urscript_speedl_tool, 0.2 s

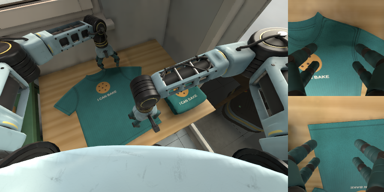R 4 475 148, 1 100 0, -89 1 -45, 63, tips 19 -40 131, 19 39 131, -19 39 131, -19 -39 131. L -200 493 471, 0 100 -1, 90 0 43, 64, tips 19 40 131, 19 -40 131, -19 -40 131, -19 40 131. Base. Camera 578, 0 88 47, 100 0 0

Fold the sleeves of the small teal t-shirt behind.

speedl(in_tool([0.002, 0.017, 0.113, -0.02, 0.02, -0.12]), a=5) # right
rq_move(111) # right
set_thumb([0.000, 0.000, 0.000]) # right
set_index([0.000, 0.000, 0.000]) # right
set_middle([0.000, 0.000, 0.000]) # right
set_ring([0.000, 0.000, 0.000]) # right
speedl(in_tool([0.025, 0.007, 0.072, 0.00, 0.00, -0.22]), a=5) # left
rq_move(109) # left
set_thumb([0.000, 0.000, 0.000]) # left
set_index([0.000, 0.000, 0.000]) # left
set_middle([0.000, 0.000, 0.000]) # left
set_ring([0.000, 0.000, 0.000]) # left
set_base([0.000, 0.000, 0.00])
